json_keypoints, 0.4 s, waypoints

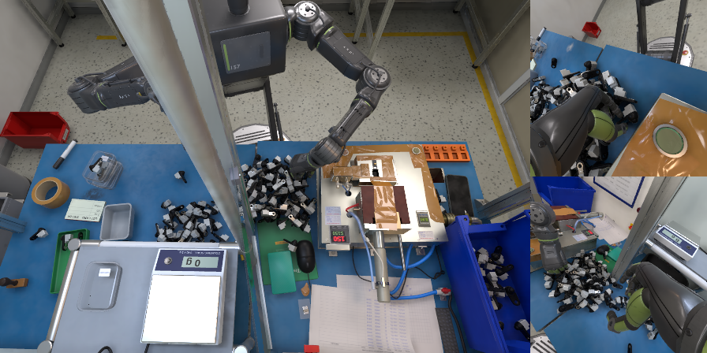R 417 -172 246, -4 30 -95, 99 15 1, 41, tips 15 9 117, 15 85 118, 6 44 75, -10 40 66, -22 40 59. L 475 115 22, 21 16 -96, 61 75 26, 4, tips 15 -32 125, 16 -58 124, 6 -43 74, -10 -40 65, -21 -39 59. Base. Camera 893 -107 1014, -41 7 -91, 24 97 -3
{"right": {"points": [421.2, -207.1, 360.1, 387.0, -176.1, 245.2, 446.8, -167.0, 245.8], "thumb": [14.8, 9.0, 116.6], "index": [15.2, 85.2, 117.9], "middle": [6.1, 43.7, 74.7], "ring": [-9.7, 40.2, 66.5], "little": [-21.7, 39.6, 59.3]}, "left": {"points": [450.2, 95.7, 137.8, 482.6, 124.2, 25.2, 468.0, 106.4, 19.1], "thumb": [15.2, -31.9, 124.8], "index": [16.2, -57.9, 124.3], "middle": [6.4, -43.4, 73.7], "ring": [-9.7, -40.1, 64.7], "little": [-21.3, -39.0, 59.4]}, "base": [0.0, 0.0, 0.000]}

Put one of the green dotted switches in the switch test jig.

{"right": {"points": [422.2, -206.8, 359.7, 387.9, -176.0, 244.9, 447.8, -166.8, 245.4], "thumb": [14.5, 8.9, 116.8], "index": [15.2, 84.6, 117.8], "middle": [6.1, 43.0, 74.2], "ring": [-9.7, 39.5, 65.9], "little": [-21.4, 39.7, 58.8]}, "left": {"points": [456.3, 99.8, 140.1, 487.1, 125.8, 26.1, 467.4, 105.6, 19.9], "thumb": [15.4, -32.0, 124.8], "index": [13.9, -68.7, 126.5], "middle": [6.3, -43.3, 74.1], "ring": [-9.8, -40.2, 67.3], "little": [-21.0, -39.0, 59.4]}, "base": [0.1, -0.1, 0.000]}
